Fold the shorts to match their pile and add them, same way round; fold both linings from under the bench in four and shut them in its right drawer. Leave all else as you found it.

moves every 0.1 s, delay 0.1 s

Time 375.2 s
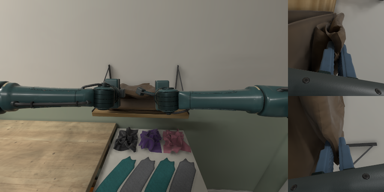C523 R517550379499527596500404527010e586527300 L468549382500527596500404527008e403522296 E500523

R500509490 L500510490498500500500
R500509490499500500500 L500510490
R500510490498500500500 L500510490498499500500
R500509492 L500509491
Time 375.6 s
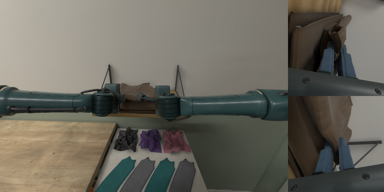C523 R517554375499529596500404529010e587528300 L468554378499529596500404529008e402524295 E500523

R500508493 L500508493499500500500
R500507493499500500500 L500508493
R500507493498500500500 L500507493499500500500
R500504495
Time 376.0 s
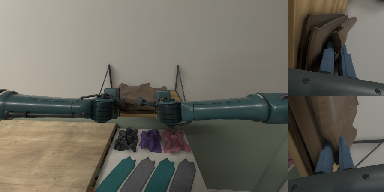C523 R517557372499530595500405530010e588529300 L468557375499530595500405530008e401525295 E500523

L500501499499500500500
hold
hold
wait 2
L500500499
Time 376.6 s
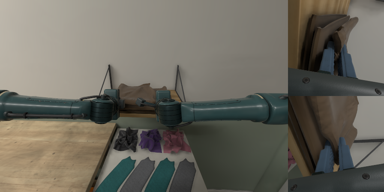C523 R517557372500530595500405530010e588529300 L468557375499531595500405531008e401525295 E500523

L500500498
hold
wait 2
R500501495 L500498497
R500499493500500499500 L500497495501500500500e499496498
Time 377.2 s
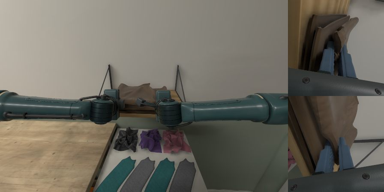C523 R517557372500530595500405530010e588529300 L468557374499531595500405531008e400525295 E500523

R500497492 L500497493e499496498
R500495493501500500512 L501497493501500500514e500498499
R500494496502500501500 L500496496502500500500e499499499
R500496498502500500500 L500496498502500500500
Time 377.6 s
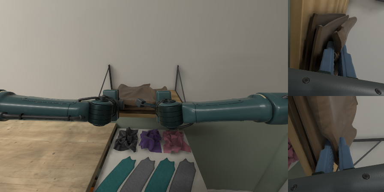C523 R517556370500529596500404529014e588528300 L468556372500529596500404529010e400524294 E500523

R500497499
R500499499
R500500496 L500500496501500500500
R500500492501500500500 L500500492
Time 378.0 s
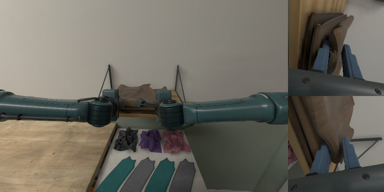C523 R517555369500528596499404528022e588528300 L468555372499528596500404528022e400524294 E500523

R500500490 L500500490
R500500490 L500499490501500500500
R500500491501500500500 L500500490
R500500490e502495498 L500501490
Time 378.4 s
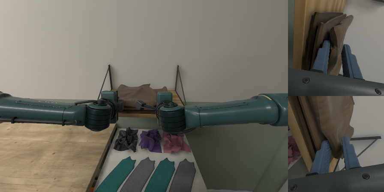C523 R516555365500526596499404526022e589528299 L468555367500526597500403526022e399524293 E500523

R501501490e501496498 L500500490501500500500
R500499490 L500500490
R500500490501500500500 L500500490
R500500490 L500500491501500500500
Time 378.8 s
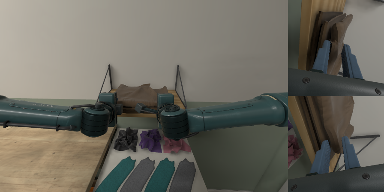C523 R517554360500525597499403525022e590527299 L468555363500525597500403525022e398524293 E500523

R501501491 L500500491
R500499490 L500500489
R500497483 L500497483e499494497
R500495476 L500495477499500500500e498491495
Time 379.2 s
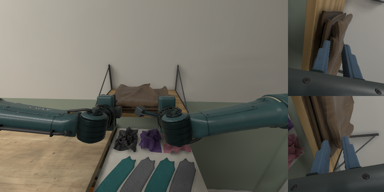C523 R517554355499525597499403525022e590526298 L468555358500524597500403524022e397523292 E500523

R501494473499500500500 L500494473498500500500e498492495
R501494474498501500500 L500495473e498492495
R500494474498501500500 L500494474499500500500e500494496
R499495476498500500500 L500495476498500500500e500494496
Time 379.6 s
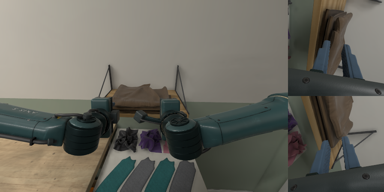C523 R517552344500526596500404526022e590523298 L468553346500526596500404526022e396520290 E500523

R500497485 L500497485
L500499495
hold
hold
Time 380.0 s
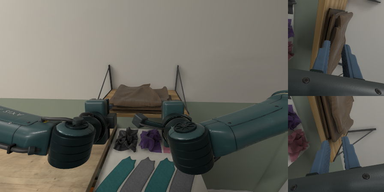C523 R517551338500528596500404528022e589522297 L468552341500528596500404528022e395519289 E500523

hold
hold
R502495508499502506528
R504489516497505512500
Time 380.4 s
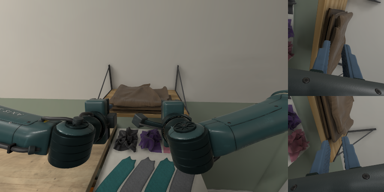C523 R517550340500528596503404528023e590523297 L468552341500528596500404528022e396519289 E500523

R505487519497506515500
R504488518497505515500
R504488518497505514500
R505487519497505514500
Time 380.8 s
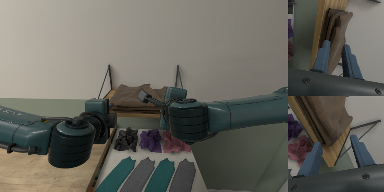C523 R519545348501533594526409531050e593525296 L468552341500528596500404528022e396519289 E500523

R504487519497505514500
R504487518497505515500
R504488518497505515500
R505488518497506514500
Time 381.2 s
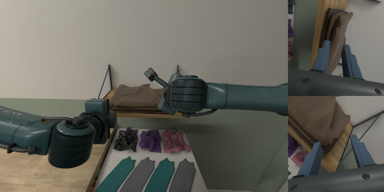C523 R521539356500537593548419533050e594527296 L468552341500528596500404528022e396519289 E500523

R504488518497506514500
R504488519498505514520e499499500
R504494521497506514500
R505499524497508514500
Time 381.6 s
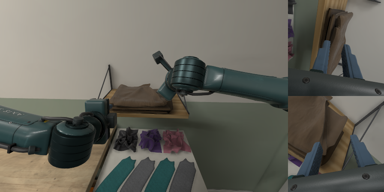C523 R523534363500541591565431531055e594527296 L468552341500528596500404528022e396519289 E500523

R504503525497508514500
R503503525497508514500
R504502525497508514500
R504502525497508514500
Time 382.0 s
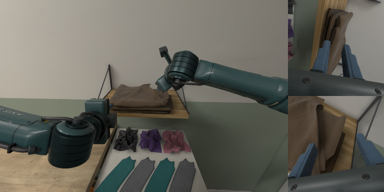C523 R525536375502546589583450524070e590530299 L468552341500528596500404528022e396519289 E500523

R504503525497508514500
R504503525497508514500
R503502525497508514500
R503503525497508514500
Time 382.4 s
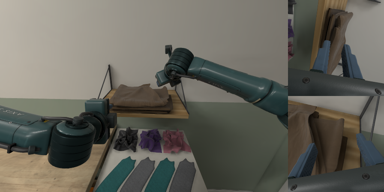C523 R527537387502551586594471515070e585533302 L468552341500528596500404528022e396519289 E500523

R503502525497508514500
R504502525497508514500
R504502525497508514500
R504502523497508513500
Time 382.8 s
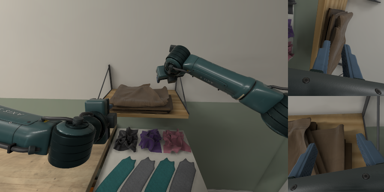C523 R528538398501556583600492504070e579535305 L468552341500528596500404528022e396519289 E500523

R502501514498505508500
R500500505500501503500
hold
hold
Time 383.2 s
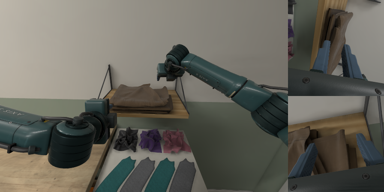C523 R529538401499557582600500501070e576535306 L468552341500528596500404528022e396519289 E500523

R503508479497500500490 L499512497496503506518
R505516459495500500500 L497525494491506511500
R506519451494500500500 L497529492489508513500
R506519451494500500500 L497529492489508513500
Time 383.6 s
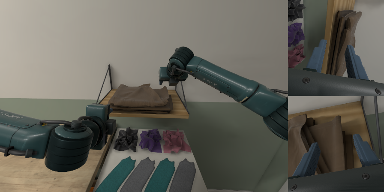C523 R530543388499562579600500501060e585538303 L467560339503538593515408537040e393520288 E500523

R505520451494500500500e526503488 L495530493489507513500
R505520451493500500500e524505488 L495530493489508514500
R506519451493500500500e520506489 L496528492489508514500
R506519450493500500500e518505489 L496528492489508513500
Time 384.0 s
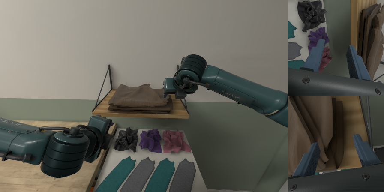C523 R532552367499568573600500501060e596541298 L465573336504553585538421548040e392521287 E500523

R506519451493500500500 L495528492489508513500
R505519451493500500500 L495529492489507513500
R505520450493500500500 L495529492489507513500e506498504
R506521452493500500500 L495528491489508513520
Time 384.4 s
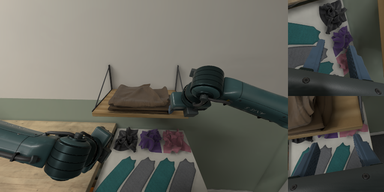C523 R534560345499574567600500501060e604543293 L464585332502566575558438554040e393521288 E500523

R506528463492500500500 L494524489490511512500
R506535475492500499500 L492523487490513509500
R506540480491500499500 L491522486490514508500
R506540481491500500500 L492522486490514508500e488509493
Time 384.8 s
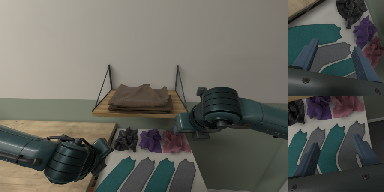C523 R537572334500580560600500501060e607547290 L461594328503576565573454550060e392522287 E500523

R507540481491500500500 L492522485490514508500e487514493
R507539481491500500500 L492522485491514508500e488517494
R507539481491500500500 L491522485491514508500e488517494
R507539481492500500500 L491521486490515508500e491512494
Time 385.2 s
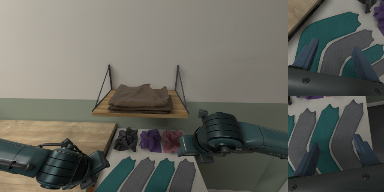C523 R540591325500588547600500501060e612556284 L457605321506586551589472536060e385529284 E500523

R507539481492500500500 L491521486490515508500e493513495
R507539481491500500500 L491522485491514509500e494514498
R507538481492500500500 L490522485491514509500e494516498
R507539480492500500500 L490521485490514508500e496513498
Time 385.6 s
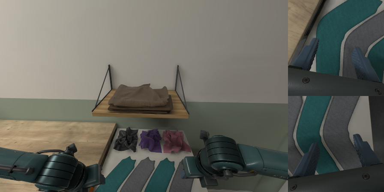C523 R543608316500593536600500501060e615562279 L453615314504592538598488518060e382535282 E500523

R507539480492500500500 L490520485490514508500e497511499
R506536482492500500500 L491519486491514508500e498514500
R504522489495500500500 L495512492495508505500
L498504497
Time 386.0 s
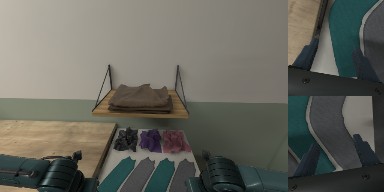C523 R545622309500597526600500500060e617567274 L449622309500597526600500501060e382540282 E500523

L499500500500500500500
L500500500
hold
hold
B498502500
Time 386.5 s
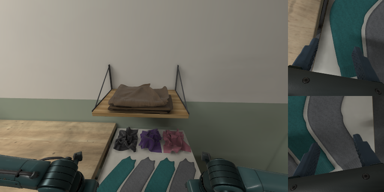C523 R545622309500597526600500500060e617567274 L449622309500597526600500501060e381540282 E500523

B492508500
B484515501
B476522502
B470528502
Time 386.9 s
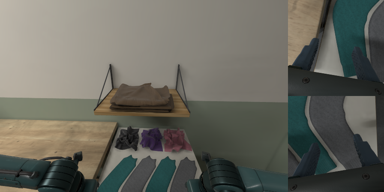C523 R545622309499597526600500501060e615567273 L449622309500597526600500501060e380540280 E500523

B466531502
B466532502
B468530502
B472526501
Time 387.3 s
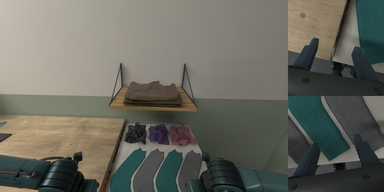C523 R545622309500597526600500500060e617567275 L449622309500597526600500501060e382540282 E500523

B479520501
B487513501
B495505500
B499501500
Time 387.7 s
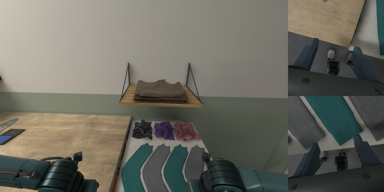C522 R546622310500596526600500500060e618567275 L449622309500596526600500501060e382540282 E500523

B500502500
B500505500
B499508500
B498510500
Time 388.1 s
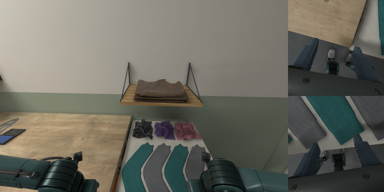C523 R545622309500597526600500501060e617567274 L449622309500597526600500501060e381540282 E500523

B498512500
B498514500
B497516500
B497518500
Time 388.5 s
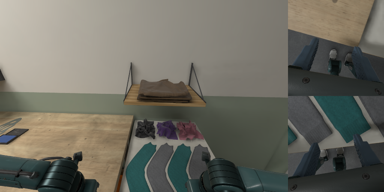C523 R545622309500597526600500501060e616567274 L449622309500597526600500501060e380540282 E500523

B497519500
B497521500
B497523500
B497525500
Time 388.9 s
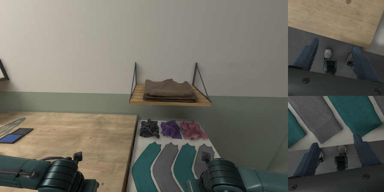C523 R545622309500597526600500500060e616567274 L449622309500597526600500501060e380540282 E500523

B496527500
B496529500
B496530500
B496531500
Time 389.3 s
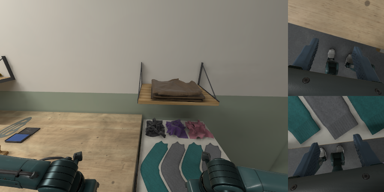C523 R545622309500597526600500500060e616567274 L449622309500597526600500501060e380540282 E500523

B495532500
B495534500
B495535500
B495536500
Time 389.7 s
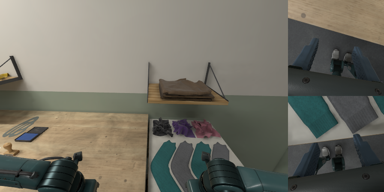C523 R545622309500597526600500500060e615567274 L449622309500597526600500501060e379540282 E500523

B495537500
B495538500
B494538500
B494539500
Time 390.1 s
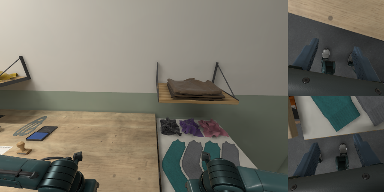C523 R545622309500597526600500500060e615567274 L449622309500597526600500501060e379540282 E500523

B494540500
B494540500
B494540500
B495540500
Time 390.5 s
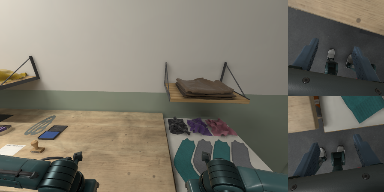C523 R546622309500597526600500500060e615567274 L449622309500597526600500501060e379540282 E500523

B495541500
B494541500
B494540500
B494540500
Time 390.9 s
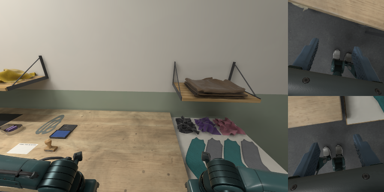C523 R545622309500597526600500500060e615567274 L449622309500597526600500501060e379540282 E500523

B494540500
B495539500
B495538500
B495538500
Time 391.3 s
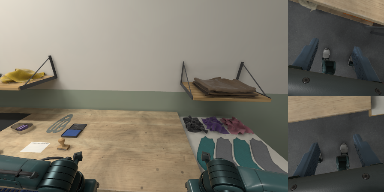C523 R546622309500597526600500500060e615567274 L449622309500597526600500501060e380540282 E500523

B495537500
B495536500
B495535500
B495533500
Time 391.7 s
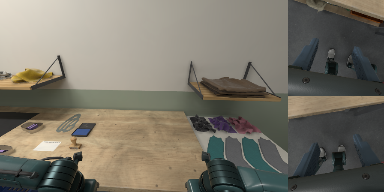C523 R545622309500597526600500500060e616567274 L449622309500597526600500501060e380540282 E500523

B495532500
B495531500
B496530500
B496528500
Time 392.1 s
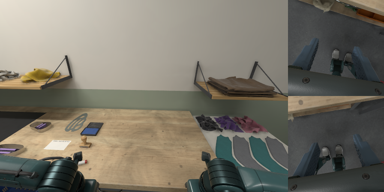C523 R545622309500597526600500500060e616567274 L449622309500597526600500501060e380540282 E500523

B496527500
B496525500
B497523500
B497521500
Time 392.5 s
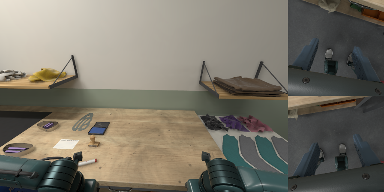C523 R545622309500597526600500500060e617567275 L449622309500597526600500501060e381540282 E500523

B497519500
B498517500
B498516500
B498514500
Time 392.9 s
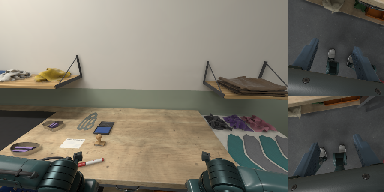C523 R545622309500597526600500500060e616567275 L449622309500596526600500501060e381540282 E500523

B498511500
B499509500
B499507500
B499505500
